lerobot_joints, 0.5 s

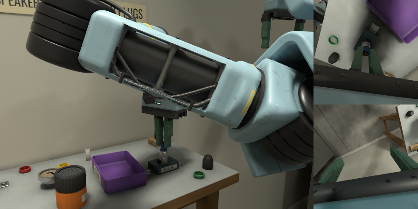R joints 162 18 -80 85 -54 111 -103, 428 -59 329, 0 0 -100, 0 100 0, 110. L joints -4 118 44 124 108 -79 -7, 426 316 76, 1 0 -100, 85 52 1, 15. Torso joints 273. Base. Camera -152 555 298, 92 -35 -19, -36 -93 0
{"right_j1.pos": 162.3, "right_j2.pos": 18.1, "right_j3.pos": -80.4, "right_j4.pos": 85.4, "right_j5.pos": -54.2, "right_j6.pos": 111.2, "right_j7.pos": -102.6, "right_grip.pos": 100, "left_j1.pos": -3.8, "left_j2.pos": 117.8, "left_j3.pos": 44.3, "left_j4.pos": 124.4, "left_j5.pos": 108.4, "left_j6.pos": -79.0, "left_j7.pos": -7.1, "left_grip.pos": 14, "t1.pos": 273.4, "forward.pos": 0.0, "left.pos": 0.0, "turn_left.pos": 0.0}

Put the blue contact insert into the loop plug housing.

{"right_j1.pos": 162.1, "right_j2.pos": 18.1, "right_j3.pos": -80.5, "right_j4.pos": 85.4, "right_j5.pos": -54.3, "right_j6.pos": 111.1, "right_j7.pos": -102.6, "right_grip.pos": 100, "left_j1.pos": -7.0, "left_j2.pos": 117.6, "left_j3.pos": 45.0, "left_j4.pos": 124.6, "left_j5.pos": 106.2, "left_j6.pos": -77.8, "left_j7.pos": -6.1, "left_grip.pos": 0, "t1.pos": 274.4, "forward.pos": 0.0, "left.pos": 0.0, "turn_left.pos": 0.0}
